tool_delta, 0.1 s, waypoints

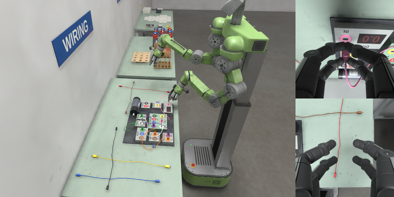R 45 857 1710, -41 91 3, 8 0 100, 30, tips 18 -23 147, 18 23 146, -18 23 147, -18 -23 147. L 199 1033 1410, -46 89 4, -7 1 -100, 0, tips 18 5 142, 18 -4 142, -18 -8 147, -18 12 147. Base. Camera 1925, 0 59 81, 100 0 0

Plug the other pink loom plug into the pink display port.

R500500500500500499499t500501500i500500500m500500500r500499500 L508500515499500501500t500478484i500532475m500544464r500455466 B500500500
